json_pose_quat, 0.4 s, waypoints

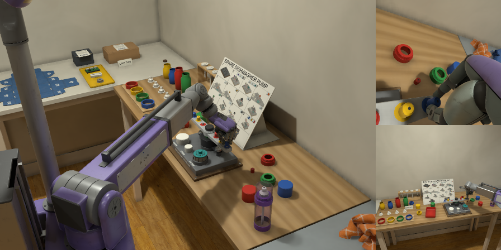R 583 398 982, 0 0 -100, 84 -55 0, 0, tips 15 37 122, 16 62 122, 7 33 70, -8 29 64, -17 30 57. Base. Camera 105 -895 1856, 21 84 -50, 96 -27 -5
{"arm": {"position": [0.583, 0.398, 0.982], "rotation": [0.001, -0.879, -0.477, 0.001], "gripper": 0.000, "thumb": [0.015, 0.037, 0.122], "index": [0.016, 0.062, 0.122], "middle": [0.007, 0.033, 0.070], "ring": [-0.008, 0.029, 0.064], "little": [-0.017, 0.030, 0.057]}, "base": [0.000, 0.000, 0.000]}

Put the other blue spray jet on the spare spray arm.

{"arm": {"position": [0.584, 0.398, 0.976], "thumb": [0.016, 0.049, 0.117], "index": [0.017, 0.053, 0.120], "ring": [-0.008, 0.029, 0.063], "little": [-0.017, 0.030, 0.058]}}
